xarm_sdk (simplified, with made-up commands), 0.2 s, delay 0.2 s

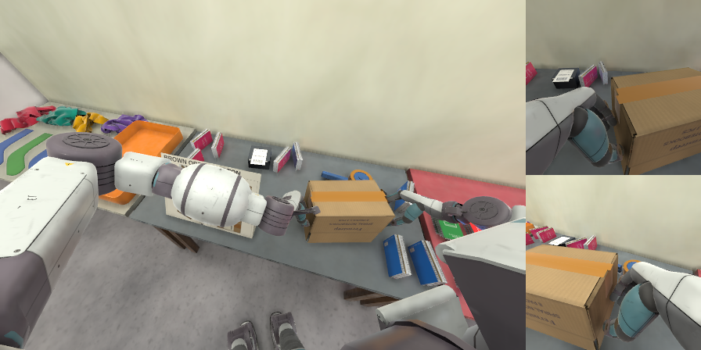R 291 -543 146, 2 51 -86, 96 -26 -13, 40, tips 21 28 153, 29 88 154, 6 88 154. L 367 -245 143, -23 -45 -86, -97 22 15, 40, tips 21 -28 153, 29 -89 155, 6 -88 155. Base. Head -14 52. Camera 118 -19 770, 60 -15 -78, -25 -97 0
right.set_servo_cartesian([290.9, -542.6, 146.0, -171.6, -29.6, 70.7])
right.set_gripper_position(287)
right.move_thumb(21.3, 27.6, 153.3)
right.move_index(28.9, 87.8, 154.2)
right.move_middle(5.9, 88.5, 154.2)
left.set_servo_cartesian([367.1, -245.2, 143.2, 170.4, -29.1, -98.0])
left.set_gripper_position(288)
left.move_thumb(21.3, -28.0, 153.1)
left.move_index(28.8, -89.1, 154.8)
left.move_middle(6.0, -88.3, 154.5)
base.move(0.0, 0.0, 0.0)
head.move(-14.4, 51.7)

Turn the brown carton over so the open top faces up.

right.set_servo_cartesian([298.3, -538.5, 165.4, -151.9, -26.9, 61.9])
right.set_gripper_position(293)
right.move_thumb(21.5, 27.6, 153.0)
right.move_index(32.0, 89.7, 155.2)
right.move_middle(5.9, 88.4, 154.3)
left.set_servo_cartesian([371.1, -250.1, 164.6, 151.3, -26.7, -89.9])
left.set_gripper_position(290)
left.move_thumb(21.2, -27.8, 153.3)
left.move_index(32.3, -89.4, 155.2)
left.move_middle(6.0, -88.6, 154.5)
base.move(-0.2, 0.1, 0.0)
head.move(-14.5, 51.7)
